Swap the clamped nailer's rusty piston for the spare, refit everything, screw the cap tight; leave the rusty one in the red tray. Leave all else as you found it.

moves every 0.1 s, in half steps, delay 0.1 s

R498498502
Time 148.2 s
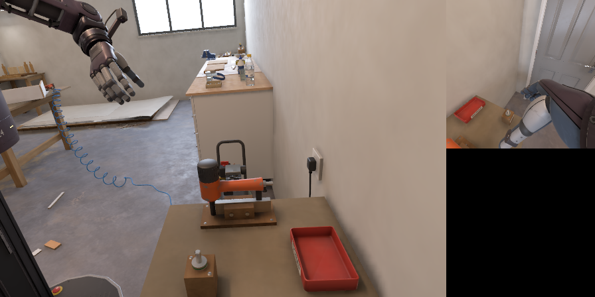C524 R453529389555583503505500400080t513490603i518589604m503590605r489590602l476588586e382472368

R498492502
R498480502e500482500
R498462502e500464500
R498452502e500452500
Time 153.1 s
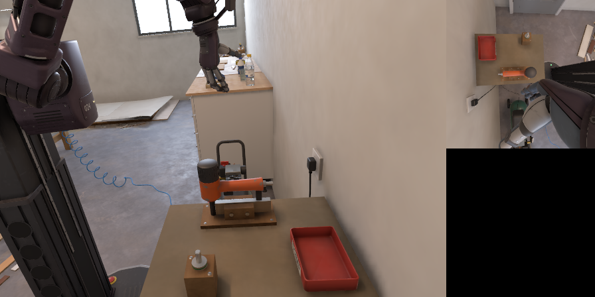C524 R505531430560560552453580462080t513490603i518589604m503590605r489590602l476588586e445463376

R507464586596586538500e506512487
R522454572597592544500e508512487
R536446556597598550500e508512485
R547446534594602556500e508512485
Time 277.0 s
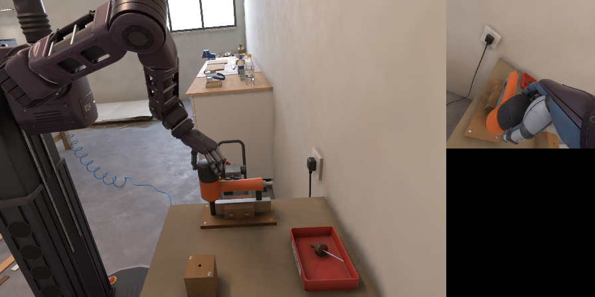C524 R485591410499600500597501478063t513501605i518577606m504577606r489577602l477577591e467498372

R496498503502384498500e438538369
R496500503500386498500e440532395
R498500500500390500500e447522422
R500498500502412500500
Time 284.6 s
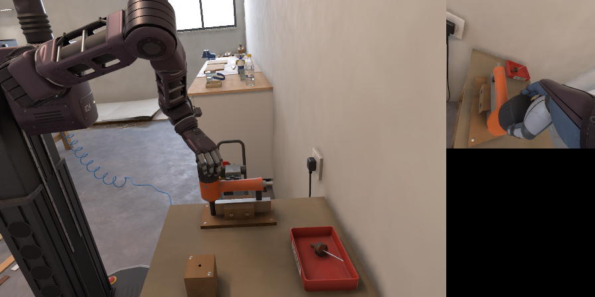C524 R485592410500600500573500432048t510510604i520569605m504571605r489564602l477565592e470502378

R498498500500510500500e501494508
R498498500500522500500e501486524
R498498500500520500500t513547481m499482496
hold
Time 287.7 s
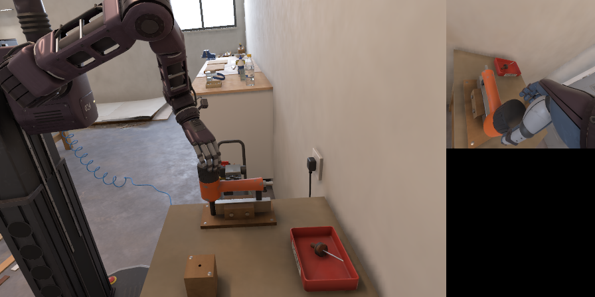C524 R485584409501600500559500420072t513497605i518581605m504582605r490582602l476583589e468493383

R498422484499478478500e455424482
R500428472501476476500e456442455
R503440459501476478500e460468427
R504448457501478480500e464490410
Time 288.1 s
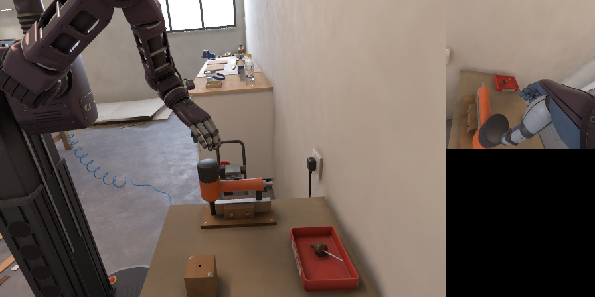C524 R486569405516599502570490430072t513497605i518581605m504582605r490582602l476583589e460479379

R503462463500482484500e471508415
R501474476500488488500e478510438
Re490508469
R500496500
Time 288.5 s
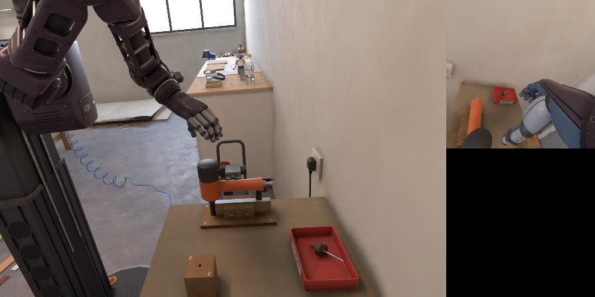C524 R487562398525597505576483438072t513497605i518581605m504582605r490582602l476583589e453478363

hold
hold
hold
hold
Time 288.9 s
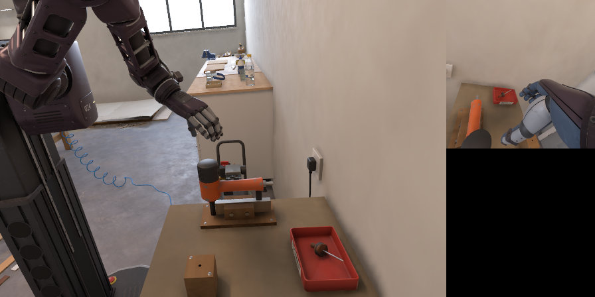C524 R487562398525597505576483438072t513497605i518581605m504582605r490582602l476583589e453479362

hold
hold
hold
hold
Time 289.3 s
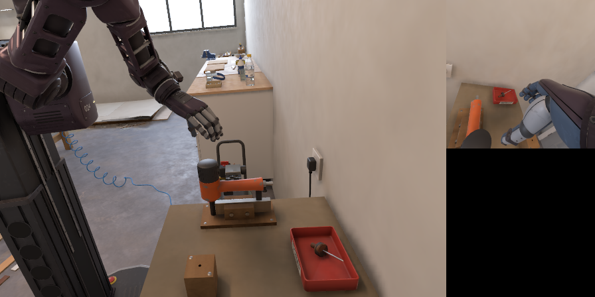C524 R487562398525597505576483438072t513497605i518581605m504582605r490582602l476583589e453479362

hold
hold
hold
hold
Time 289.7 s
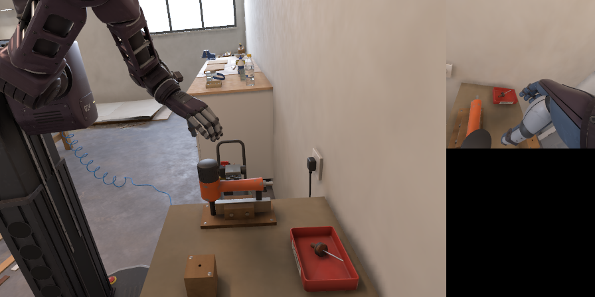C524 R487562398525597505576483438072t513497605i518581605m504582605r490582602l476583589e453479362

done
